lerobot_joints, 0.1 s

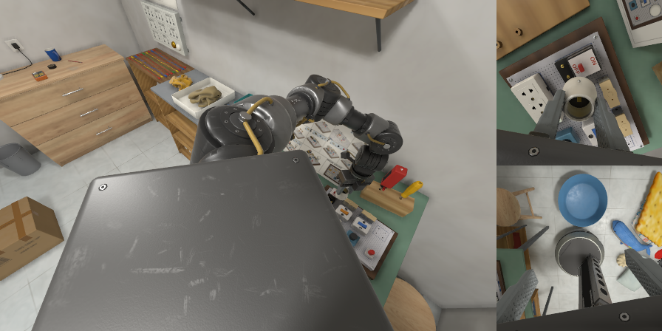R joints 167 60 -135 140 -83 40 -162, 309 -399 545, 0 0 -100, -64 -77 0, 110. L joints 69 46 -91 82 -72 -12 29, 516 389 153, -1 0 -100, 100 -9 -1, 36. Torso joints 934. Base. Head 80 52. Camera 63 74 823, 11 60 -79, 98 -17 0
{"right_j1.pos": 166.6, "right_j2.pos": 60.5, "right_j3.pos": -135.2, "right_j4.pos": 140.1, "right_j5.pos": -83.3, "right_j6.pos": 40.0, "right_j7.pos": -162.3, "right_grip.pos": 100, "left_j1.pos": 68.8, "left_j2.pos": 46.1, "left_j3.pos": -91.2, "left_j4.pos": 81.7, "left_j5.pos": -71.6, "left_j6.pos": -11.7, "left_j7.pos": 28.6, "left_grip.pos": 33, "t1.pos": 934.1, "forward.pos": 0.0, "left.pos": 0.0, "turn_left.pos": 0.0, "pan.pos": 79.9, "tilt.pos": 52.2}

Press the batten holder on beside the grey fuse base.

{"right_j1.pos": 166.6, "right_j2.pos": 60.5, "right_j3.pos": -135.2, "right_j4.pos": 140.1, "right_j5.pos": -83.3, "right_j6.pos": 39.9, "right_j7.pos": -162.3, "right_grip.pos": 100, "left_j1.pos": 70.1, "left_j2.pos": 37.3, "left_j3.pos": -89.5, "left_j4.pos": 73.5, "left_j5.pos": -74.0, "left_j6.pos": -11.6, "left_j7.pos": 36.8, "left_grip.pos": 23, "t1.pos": 934.1, "forward.pos": 0.0, "left.pos": 0.1, "turn_left.pos": 0.0, "pan.pos": 79.9, "tilt.pos": 52.2}
